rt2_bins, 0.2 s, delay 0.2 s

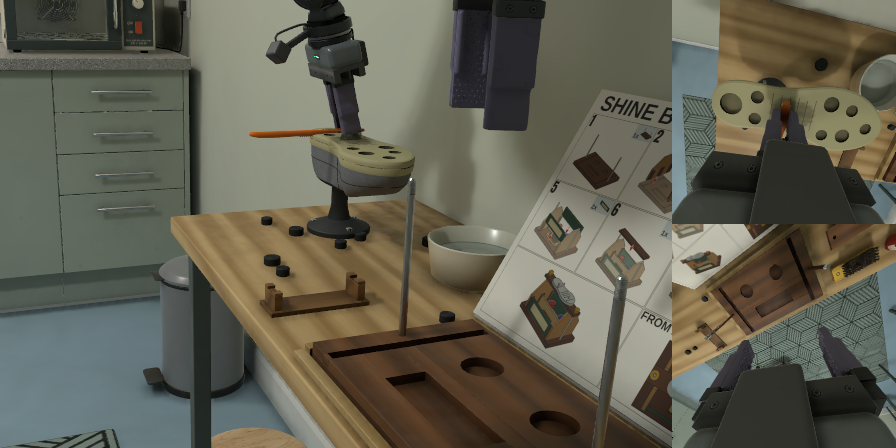R 299 -179 291, 0 0 -100, 0 -100 0, 94. L 261 423 174, 24 9 -97, 32 -95 0, 12. Base. Camera 137 -757 367, 9 96 -28, 100 -8 4

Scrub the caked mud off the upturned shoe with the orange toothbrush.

0 128 128 128 128 128 128 0 131 119 128 128 128 128 254 128 128 128
